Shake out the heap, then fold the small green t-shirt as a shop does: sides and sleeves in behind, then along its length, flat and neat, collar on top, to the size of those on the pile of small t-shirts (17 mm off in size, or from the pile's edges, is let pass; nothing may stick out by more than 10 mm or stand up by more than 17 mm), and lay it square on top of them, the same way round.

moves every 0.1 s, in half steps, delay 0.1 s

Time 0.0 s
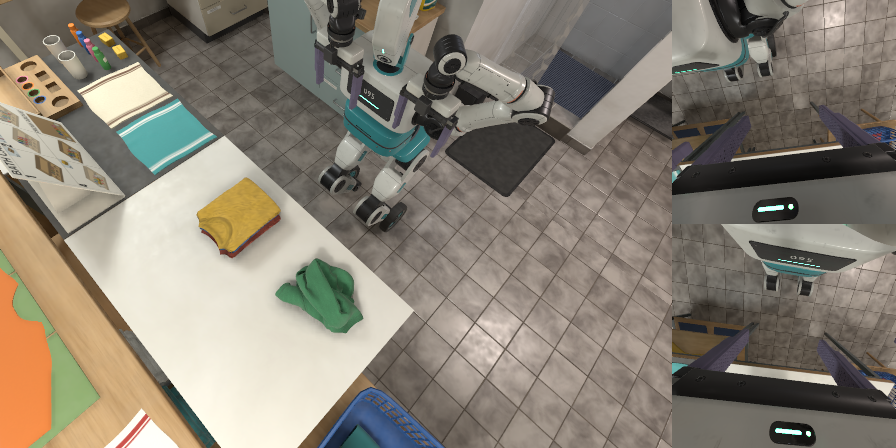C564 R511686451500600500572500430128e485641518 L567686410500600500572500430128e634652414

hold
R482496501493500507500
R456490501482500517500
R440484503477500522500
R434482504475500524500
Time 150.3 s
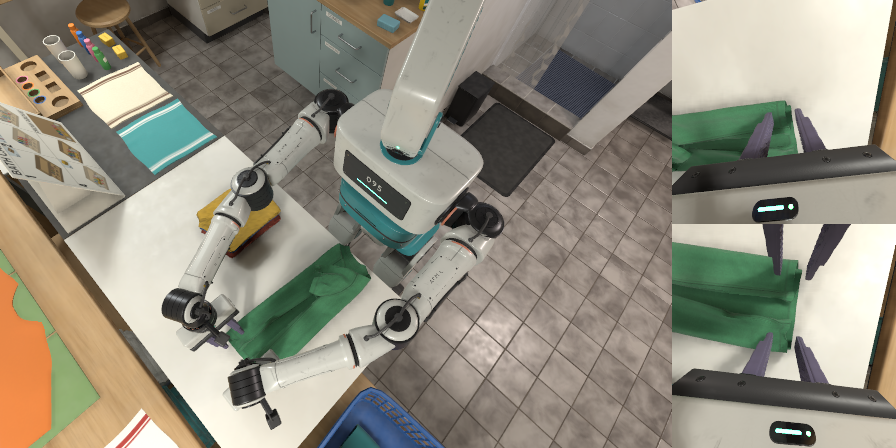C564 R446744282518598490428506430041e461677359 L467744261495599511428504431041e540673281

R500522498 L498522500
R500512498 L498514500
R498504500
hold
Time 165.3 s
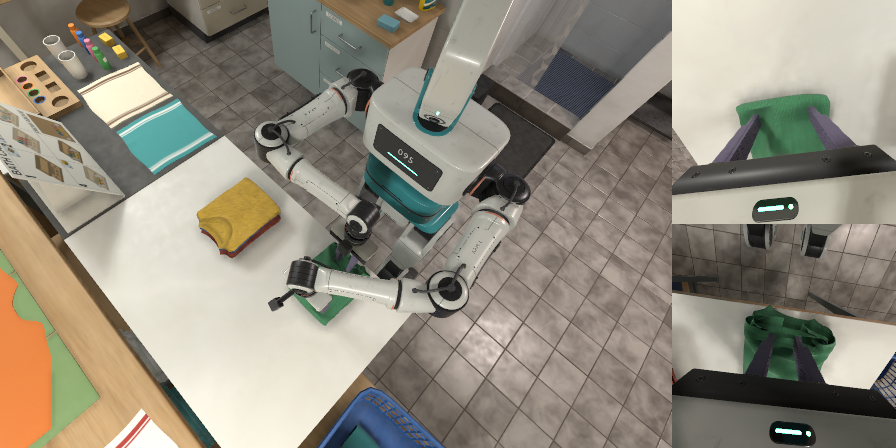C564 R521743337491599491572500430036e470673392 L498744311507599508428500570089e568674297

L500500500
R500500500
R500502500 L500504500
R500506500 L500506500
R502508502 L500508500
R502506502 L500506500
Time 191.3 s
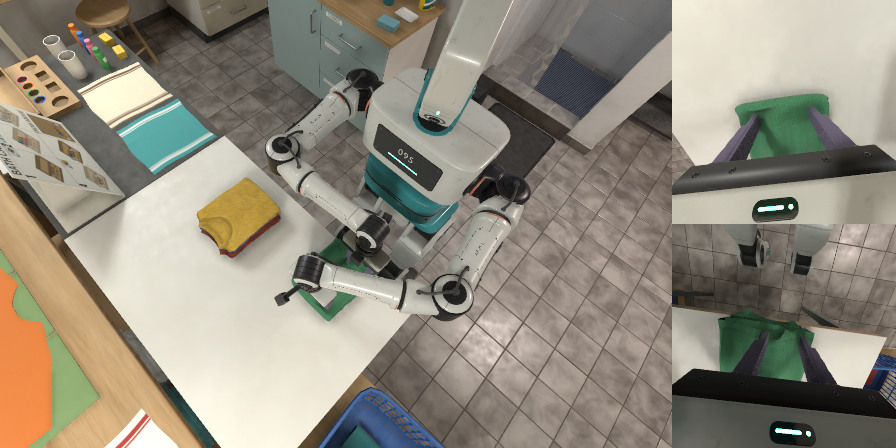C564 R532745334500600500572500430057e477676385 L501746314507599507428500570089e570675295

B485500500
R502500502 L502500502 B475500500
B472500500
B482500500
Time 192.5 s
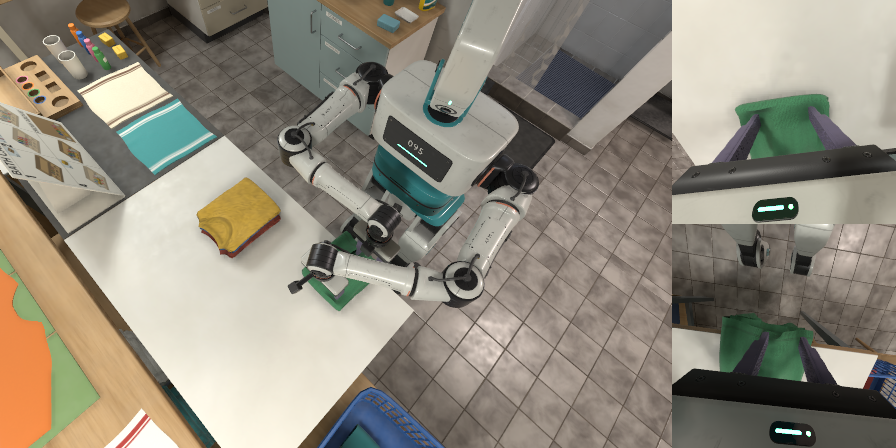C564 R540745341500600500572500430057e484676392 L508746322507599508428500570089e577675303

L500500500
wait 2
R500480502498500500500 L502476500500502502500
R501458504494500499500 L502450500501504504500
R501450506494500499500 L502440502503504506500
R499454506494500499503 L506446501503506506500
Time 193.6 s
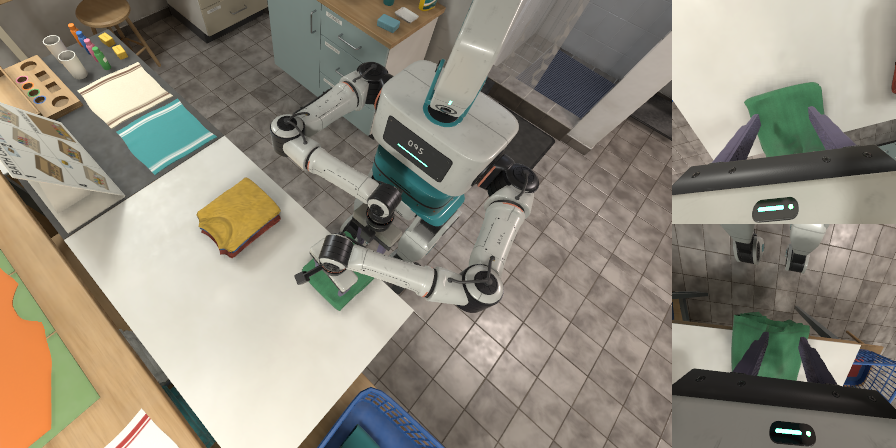C564 R539733344502600492572493431057e479671397 L511732322499600508439493579089e585669298

R489494518491498493500 L528492496500532512497
R489494518493498493500 L528492496500532514497
R489494518493500493500 L528492496500532514500
R489492518491500493505 L528492498500532512500
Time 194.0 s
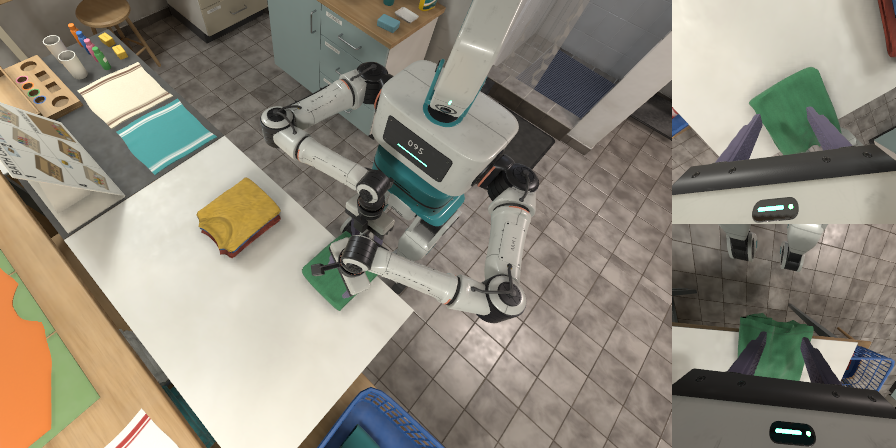C564 R536732348507599485572484432065e472672405 L518730321491599509461488591083e596670293

R489492518491498493500 L526492498500532514500
R488494516491498493500 L528492496500532514496
R488494516491500493500 L528492496500532512500
R489492518491500493505 L528492498500532512500
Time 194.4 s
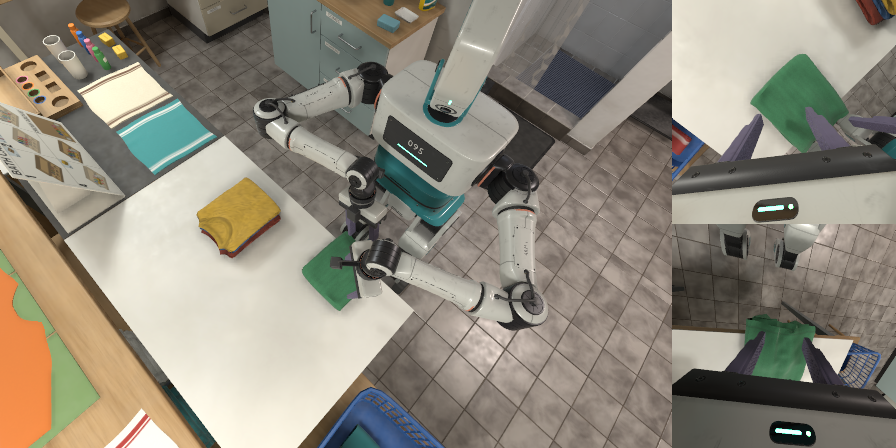C564 R533730352512597477571475434070e467674414 L524728320482598512486486598079e607672290

R489494520491500495500 L528492500500532514500
R489494518491498495503 L528492498500532514497
R488492516491498493500 L528492498500532512500
R489494518493500493500 L528492498500532514500
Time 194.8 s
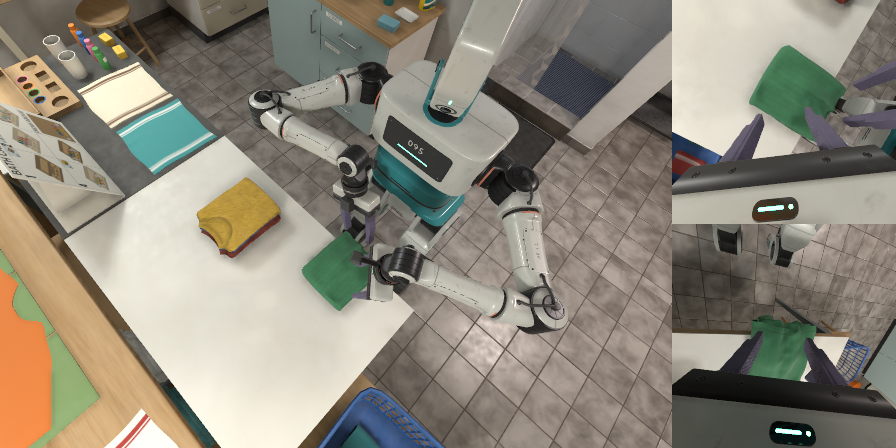C564 R531729356517594470570468437078e462676423 L530727319475595516513486598076e618674289

R489498518493500493500 L528498500496530515500
R490500514491498493500 L526502500493530517500
R488502514491498495500 L524504500491530518500
R488504516493498495503 L524504500491528518503
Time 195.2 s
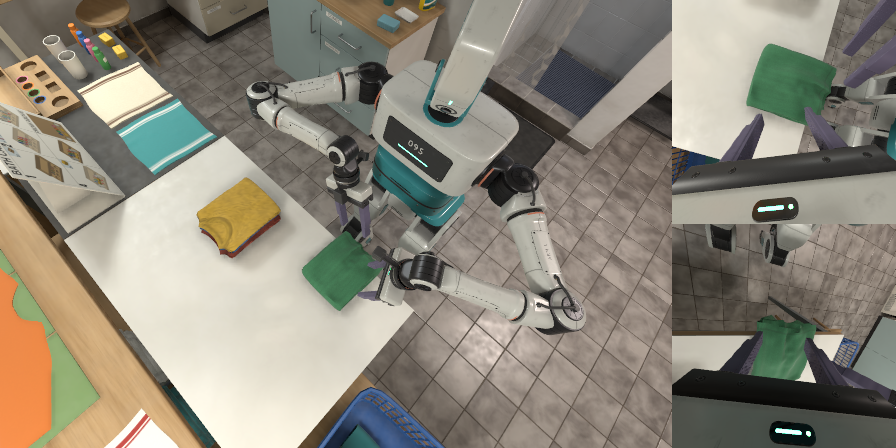C564 R529728359522591464569459440078e459679434 L536726319468593520537492593076e630676289

R488504514493498493500 L527504502491528518500
R488504514493498493500 L527504502491530518500
R488502516491500495500 L527504502491530518500
R488502514491500495500 L525504502491528520500
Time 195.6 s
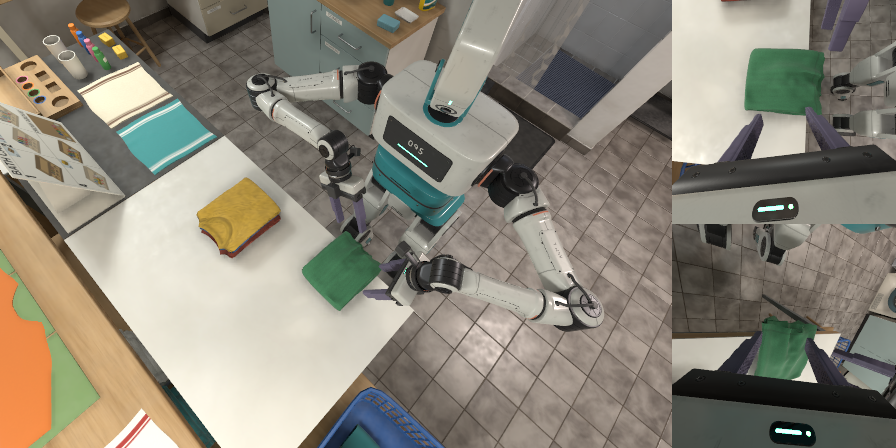C564 R526729363527587459568453443081e458682445 L542727319460589521557506582079e642678292

R488502514493498495500 L527504502491528520500
R488504516493498495500 L527504502491530518500
R488504516491498493500 L527504502491530518500
R488502514491498493500 L525504502491530518503
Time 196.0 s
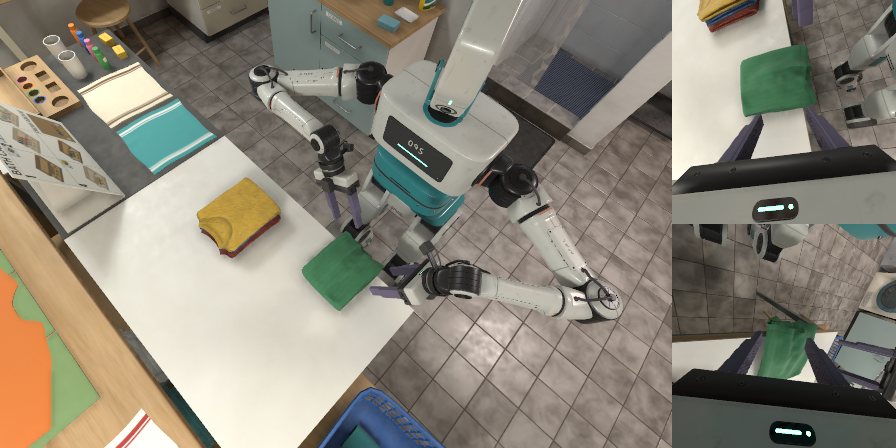C564 R523729366530583454566447447081e458683457 L548728320452584525572521567079e654678296

R488502514493500495500 L527504504491530518500
R488502514493500495503 L527504502491528520500
R490502516491498493500 L527504502491528520500
R490502516491498493500 L527504504491530518500
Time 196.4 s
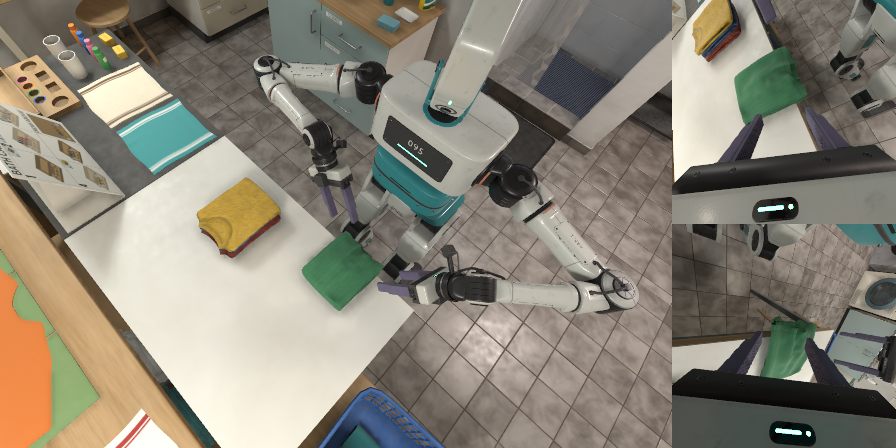C564 R521730369534579449564441451081e460684469 L553728320446579530580537547079e665677302

R488504516493498493500 L529504504491530518500
R488502514493498495500 L527504502491528518500
R493500507 L516502501494518511500
hold
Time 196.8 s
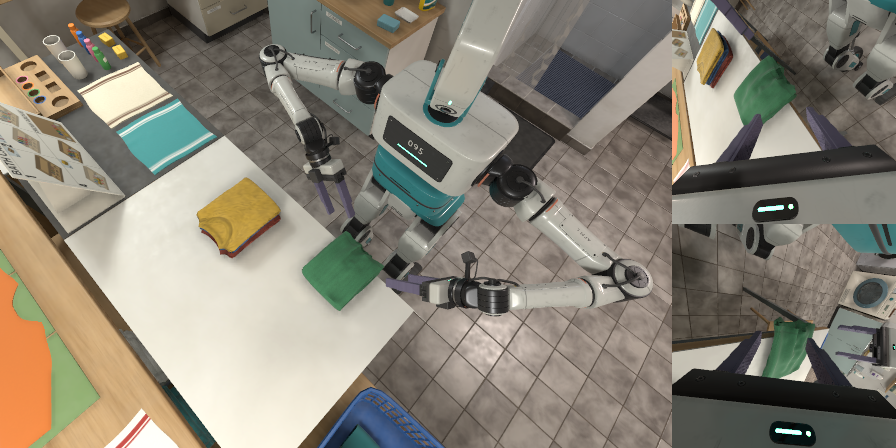C564 R518730373539574445562435456084e464683480 L559729321443573536582551526082e672675308

R498502500
hold
hold
hold
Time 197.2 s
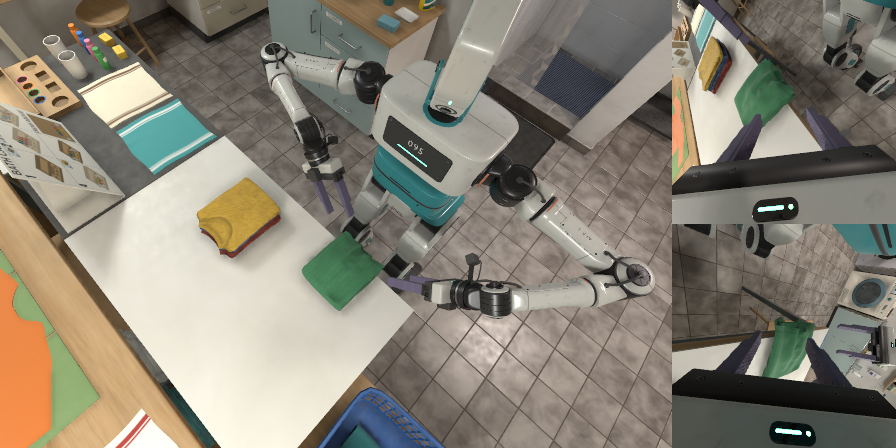C564 R518730373539574445562434457084e464683480 L560729321443573537582552523082e673675308

hold
hold
R500498500e500502502 Le500506500
Re500508500 L500498502e500514500
Re498514500 Le500518500
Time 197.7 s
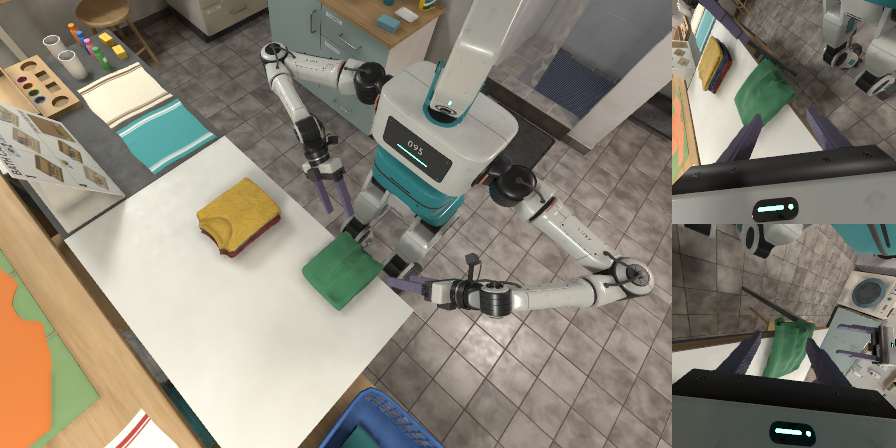C564 R518730373539574445562435456084e464683480 L560729321443573537582552523082e673675308

Re498516500 Le500522500
Re498518498 Le500526500
Re498522498 Le498530498
Re497526496 Le498532498
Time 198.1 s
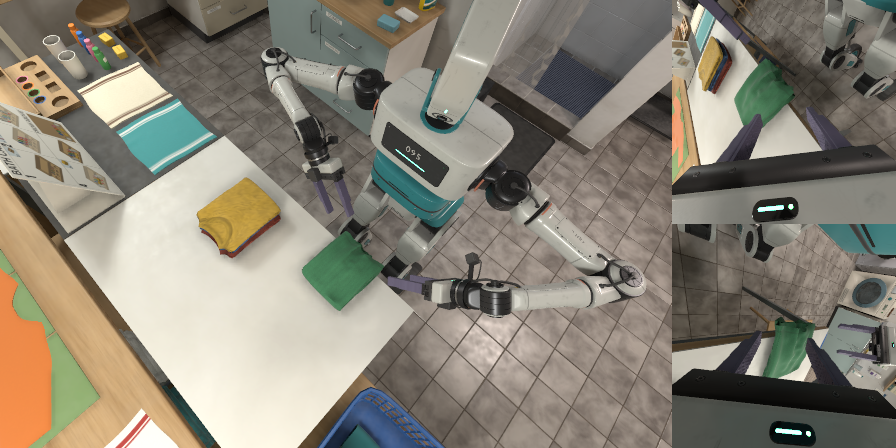C564 R518730373539574444562435456084e464687480 L560729321443573537582552523082e673680308

Re497526496 Le497534496
Re497526496 Le495534497
R500498498e497526494 Le495534497
Re495524495 Le495532495
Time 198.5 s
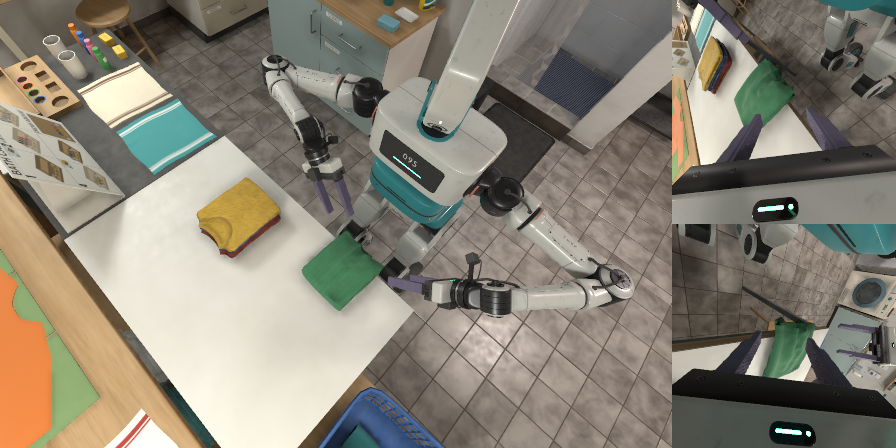C564 R518730373539574445562435456084e463692479 L560729321443573537582552523082e673687308

Re497522494 L500500500e493530495
Re497522494 Le493528495
Re497530492 Le491538493
Re497524494 Le491536493
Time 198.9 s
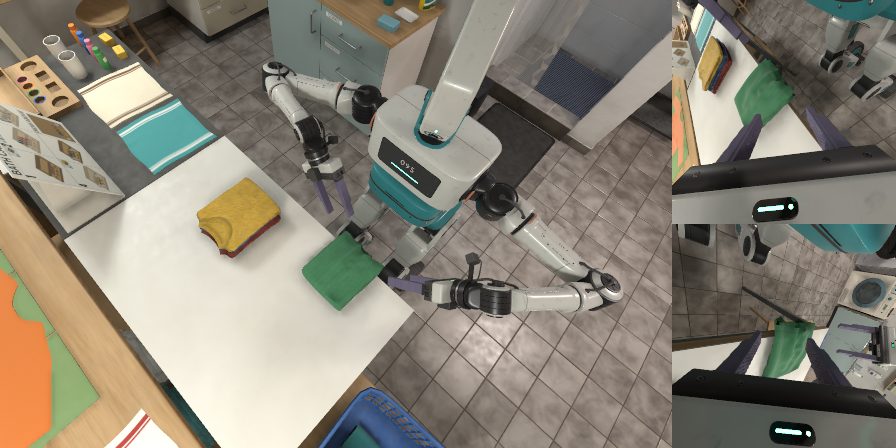C564 R518730373539574444562435456084e462697478 L560729321443573537582552523082e672694307

Re497516496 Le493528493
Re497514496 L500500500500500500500e493520495
R500502500e497516496 Le495520495
Re497514496 Le493518495
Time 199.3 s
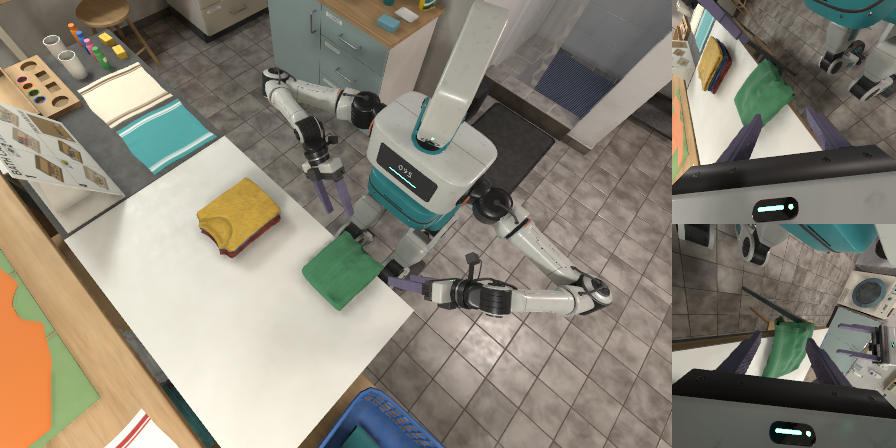C564 R518730373539574445562435456084e462702476 L560729321443573537582552523082e670701306

Re497514496 Le495516495
Re497512496 Le495514497
R500502500e498510498 Le495514495
Re498512498 Le495514495
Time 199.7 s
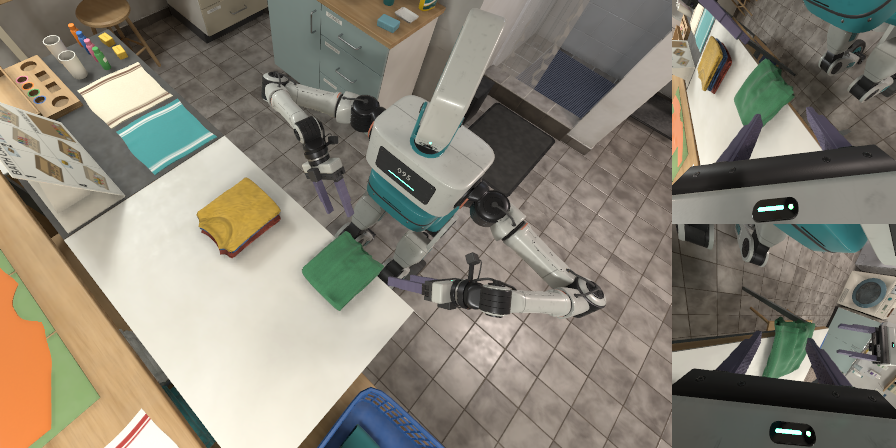C564 R518730373539574445562435456084e461705475 L560729321443573537582552523082e669704305

Re497512496 L500502500e495512497
Re498508498 Le495510497
Re498508498 Le498510498
Re500508498 Le497510496
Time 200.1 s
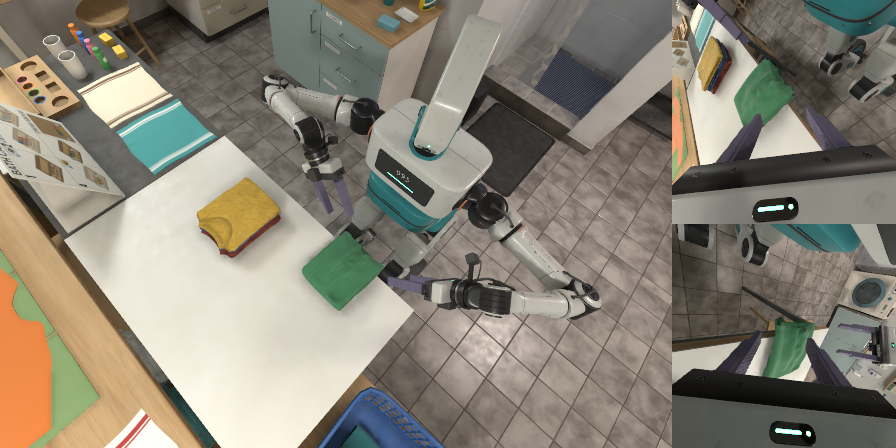C564 R518730373539574445562435456084e461707474 L560729321443573537582552523082e668707304

hold
Re502502500 Le500502498
hold
hold
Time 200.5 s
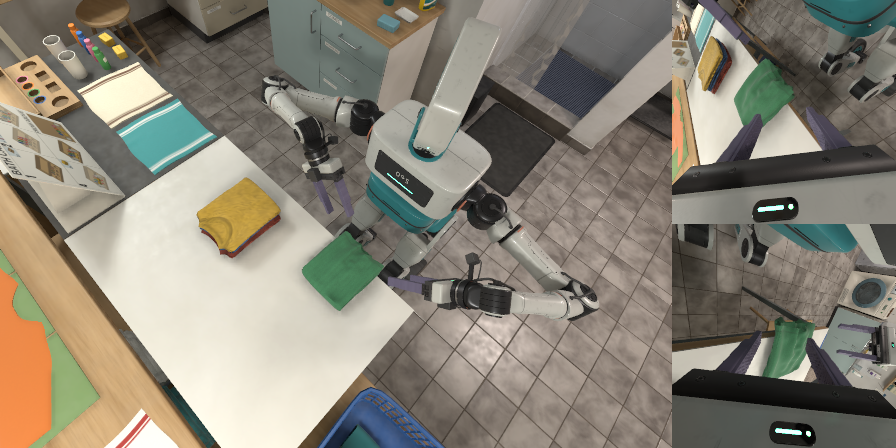C564 R518730373539574445562434456084e461708474 L560729321443573537582552523082e668708304

hold
Le493510495
hold
hold
hold
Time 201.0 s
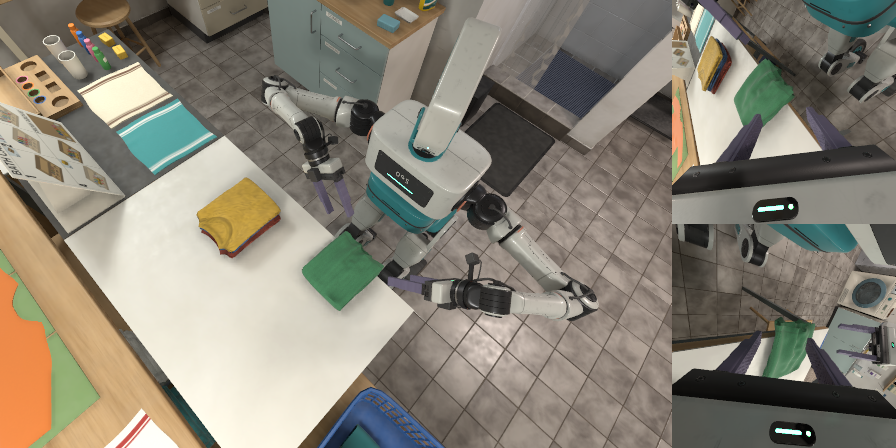C564 R518730373539574445562435456084e461708474 L560729321443573537582552523082e667709304

Le487524492
Re498500500 Le463576482
Le450598477
Le447604482
Le444592489
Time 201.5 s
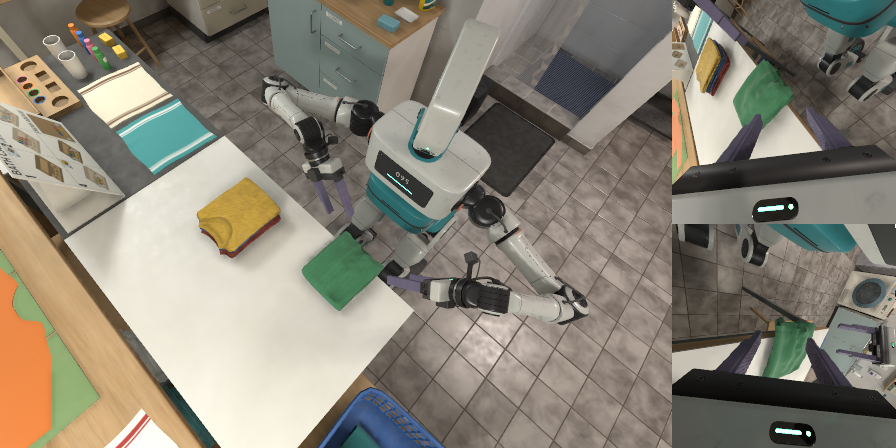C564 R518730373539574445562434456084e461707474 L560729322444574538583552522082e663716301

Le446574492
Le436562492
Le430562495
Le427556499
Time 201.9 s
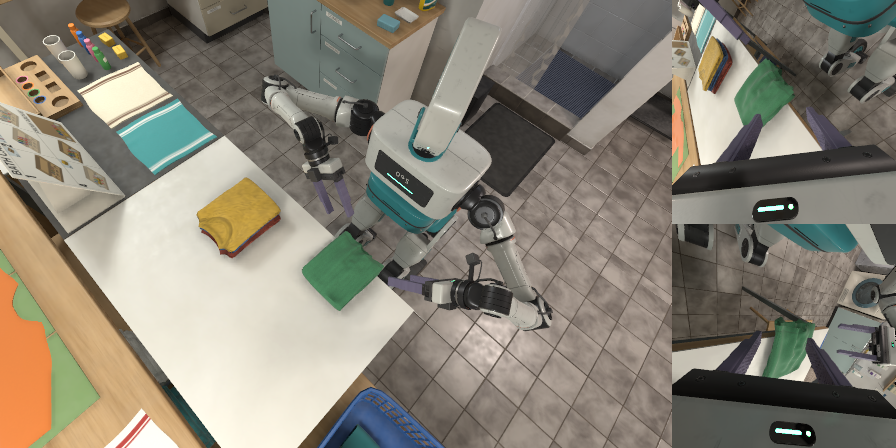C564 R518730373539574445562435456084e461707474 L560729321443573537582552524082e651734299

Le423552502
Le422546504
Le438530506
hold
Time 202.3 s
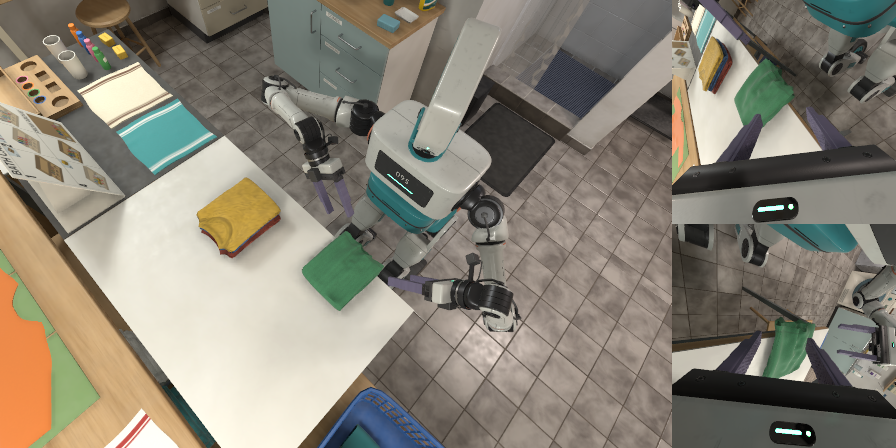C564 R518730373539574445562435456084e461707474 L560729321443573537582552524082e634746300

hold
hold
Re498514498
Re496530488
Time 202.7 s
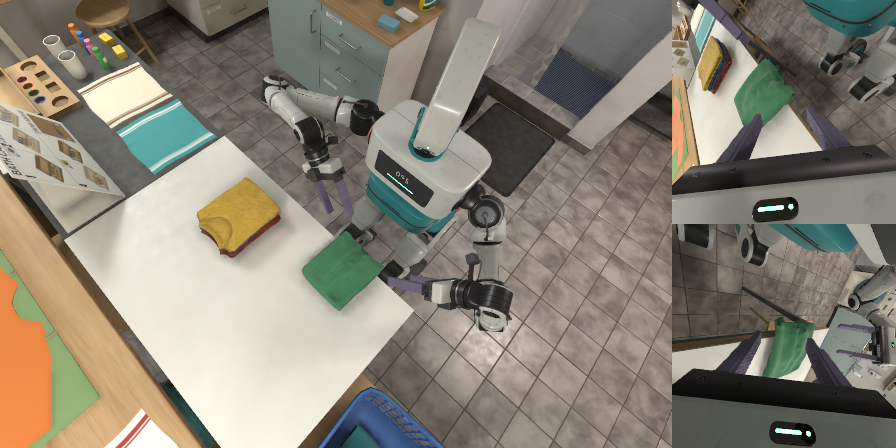C564 R518730373539574445562435456084e461707474 L560729321443573537582552523082e631748300

Re494546477
Re493562467
Re497556466
Re499552466
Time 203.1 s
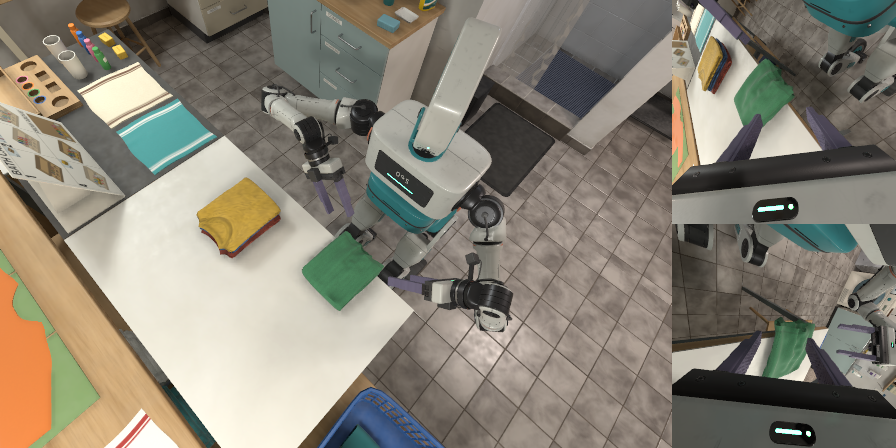C564 R518730373539573445562434456084e460715469 L560729321443573537582552523082e631748300

Re502558461
Re505562453
Re510576438
Re515568439
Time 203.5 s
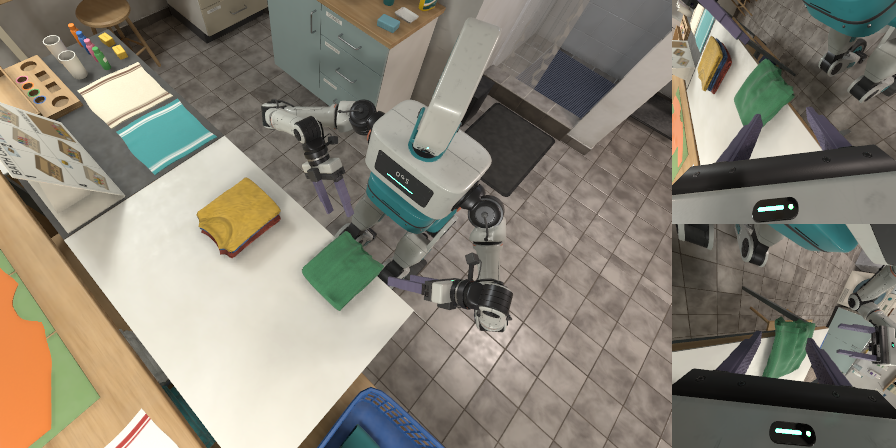C564 R518730373539573444562434457084e461727461 L560729321443573537582552523082e631747300

Re518560436
Re524560432
Re529556429
R502500500500500500500e537552425
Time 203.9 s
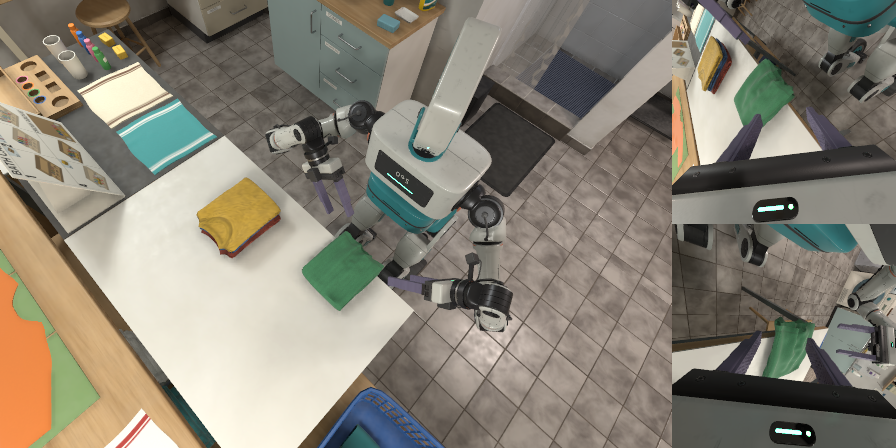C564 R518730373539573444561434457084e465741447 L560729321443573537582552523082e631747300

Re534540434
hold
hold
R498500500
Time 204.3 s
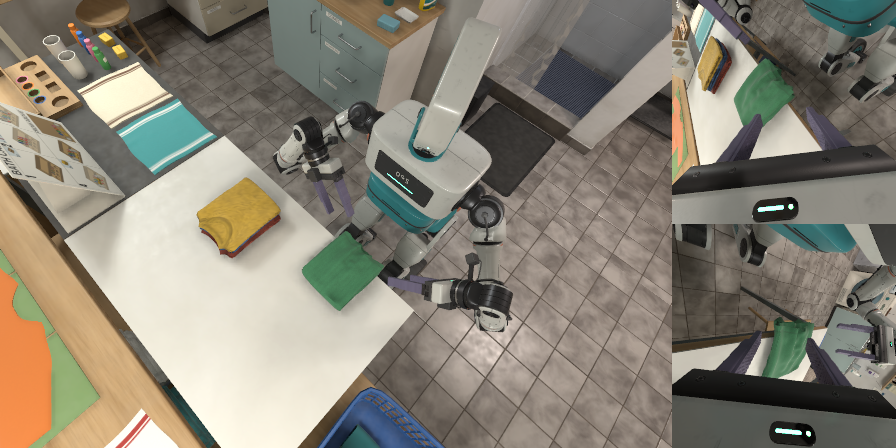C564 R518730373540573444561434457084e471749435 L560729321443573537582552523082e631747300

hold
hold
R501508504495500495503e505518530 L503508504498506510504e521518515
R501516508490500489506e510532565 L507516507497514523507e543534530
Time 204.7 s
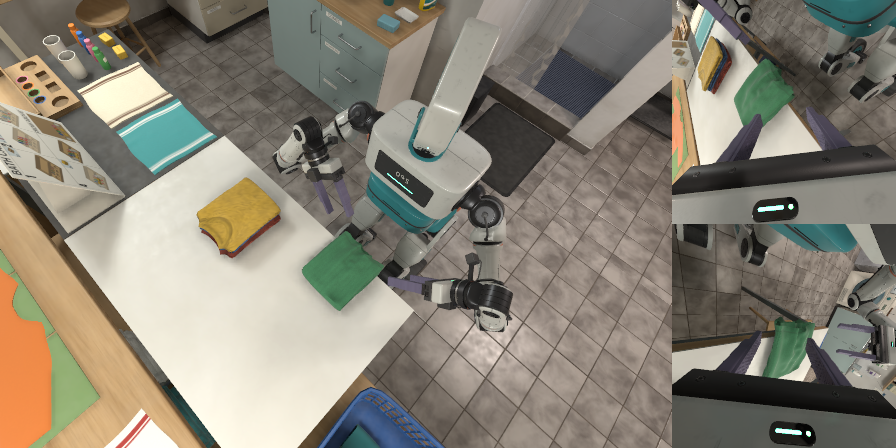C564 R518730373540573444561433457084e471749435 L560729321442573537582553523082e631747300

R502516512488500486500e513534583 L509518509496518527500e551540539
R500516510488500486505e519532584 L507518509496518527510e547538539
R500516510488498488500e525528581 L508516511496516525500e541538540
R502516510488498488503e530526578 L508516511496516525503e537534543
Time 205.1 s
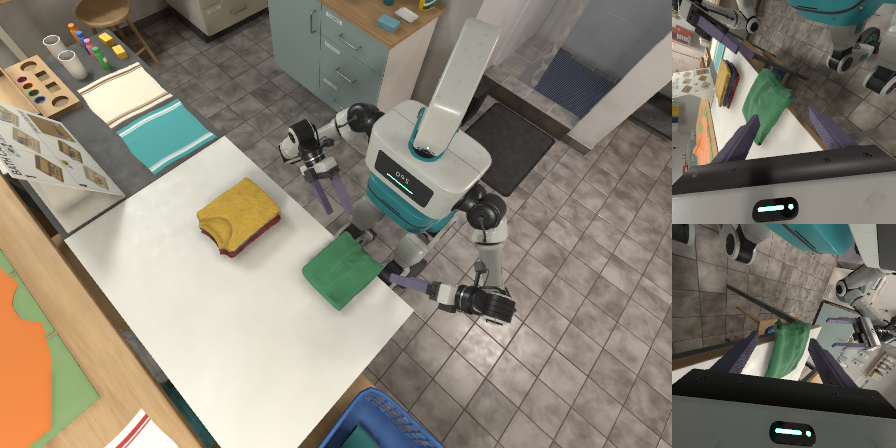C564 R518734375547563438554424464094e474756451 L562733323434561543571569511092e641756308

R500516510488500486500e540534565 L510518511496518527500e535530545
R500516510488500486503 L510518511496518527504e531528544
R502516510488498488500 L510516511496516525500e527524542
R500516510488498488503 L509516509496516525503e525520541
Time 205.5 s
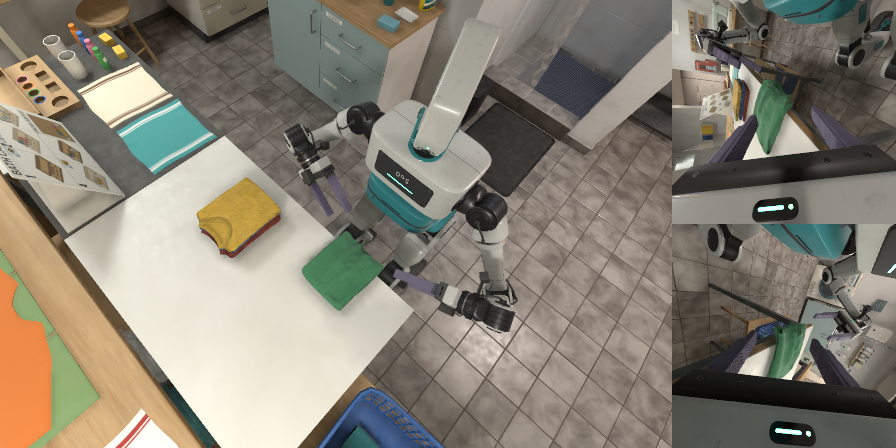C564 R518738378553551433546416472100e483764465 L564737326429548551556583500099e648763318

R500516510488500488500 L509518509496518525500e524516539
R500518510488500486503 L510518511496516525503e520518539
R500520502487506482500 L502520510498504527500e511530555
R499522494486512478504 L493526509502494526503e498544575
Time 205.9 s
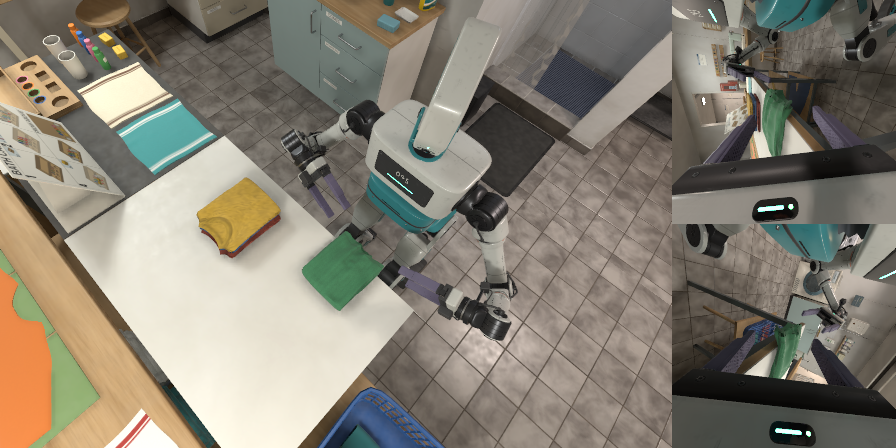C564 R518742380558538428536409481106e497772472 L566741328426535557538592492105e653767327

R498524490484514478500 L491528507502488526500
R498526490484516478503 L493528507502488524503
R496526490484516478500 L493526509504488524500
R497526492484516478503 L491526507504488526504
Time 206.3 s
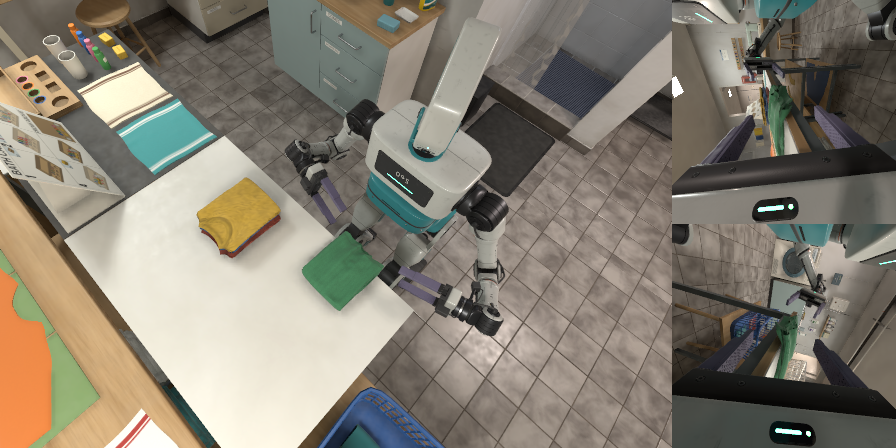C564 R517747378554519418518402490113e519779476 L564747329416518551519598497111e652777346

R497524492486516476500 L491526507504488526500
R495524493486514478500 L493524507504490524500
R497516496492508487500 L497516505502494514500
hold
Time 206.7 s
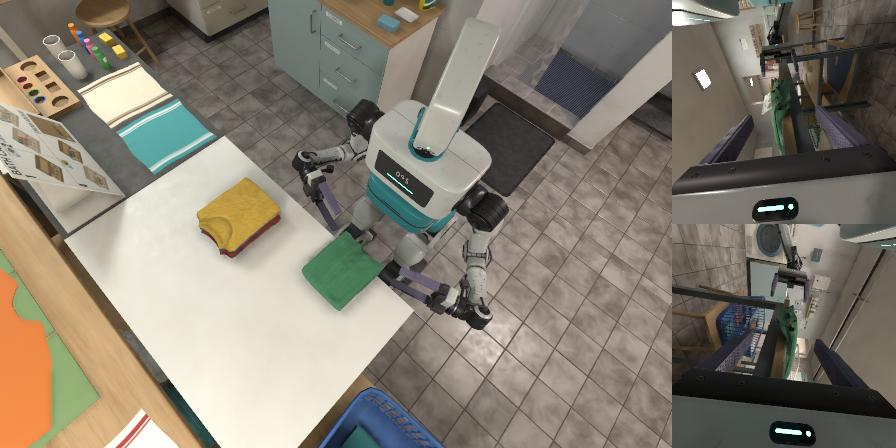C564 R516752376547500412500400500116e539781477 L563752331410500544500600501115e647781365

hold
hold
R513484470500500500489 L470484513500500500488
R525470441 L441472525
